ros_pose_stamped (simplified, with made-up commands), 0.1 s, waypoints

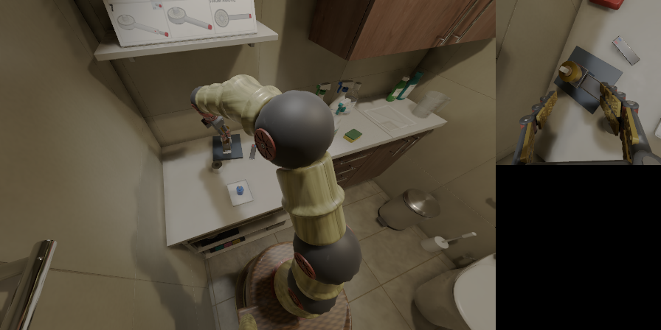R 709 177 204, 46 -14 -88, -79 -52 -33, 79. Base. Camera 51 178 752, 60 -13 -79, -21 -98 0
pose: {position: {x: 0.7089, y: 0.1774, z: 0.2044}, orientation: {x: -0.839, y: 0.485, z: -0.239, w: 0.056}}
gripper: {position: 0.0793}
base: {forward: 0.0000, left: 0.0000, turn_left: 0.000}

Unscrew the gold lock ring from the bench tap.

pose: {position: {x: 0.7557, y: 0.1571, z: 0.2144}, orientation: {x: -0.736, y: 0.663, z: -0.115, w: 0.070}}
base: {forward: 0.0003, left: 0.0003, turn_left: 0.000}
